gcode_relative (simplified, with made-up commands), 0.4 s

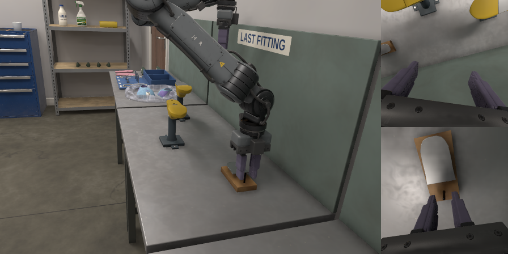R 472 -246 838, 0 0 -100, 90 44 0, 28. L 355 122 1133, 0 0 -100, 0 100 0, 94. Base. Camera 426 -983 1243, -15 92 -36, 98 17 5

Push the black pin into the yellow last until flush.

T1 G91 G1 X0.0 Y-0.1 Z-0.6 A0.0 B0.0 C0.0 S0.2
